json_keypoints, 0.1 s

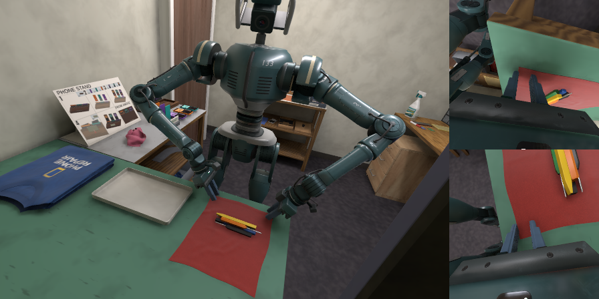R 342 -14 817, 0 52 -85, 100 0 -1, 24. L 340 215 817, -1 -51 -86, 100 0 -1, 23. Base. Camera 979 195 1417, -83 -25 -49, -35 93 11
{"right": {"points": [342.4, -77.2, 918.9, 319.8, -14.3, 816.8, 363.8, -14.4, 816.6]}, "left": {"points": [341.0, 275.9, 920.0, 362.0, 214.7, 816.6, 318.6, 214.7, 816.9]}, "base": [0.0, 0.0, 0.000]}

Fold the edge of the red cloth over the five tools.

{"right": {"points": [343.1, -76.6, 917.2, 321.6, -14.2, 815.0, 362.2, -14.3, 814.5]}, "left": {"points": [341.2, 275.9, 917.2, 360.9, 215.1, 813.6, 319.9, 215.1, 813.9]}}
